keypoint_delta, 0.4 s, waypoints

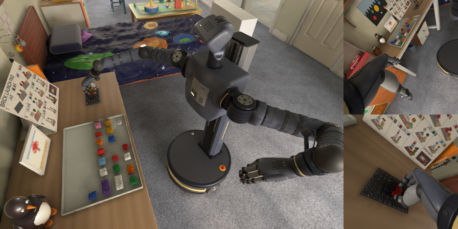R -551 873 990, 0 100 0, -96 0 -28, 15, tips 15 24 124, 16 64 125, 7 45 62, -10 43 56, -22 42 51. L 315 619 276, -1 100 0, 98 1 -21, 96, tips 15 12 123, 21 -106 124, 4 -106 125, -13 -107 122, -28 -104 102. Base. Camera 902, 1 74 67, 100 -2 0

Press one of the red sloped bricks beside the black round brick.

R499500499506500503498501500t500497500i502502501m500500500r500499500l501500500 L498499500500500501500501501 B500500500
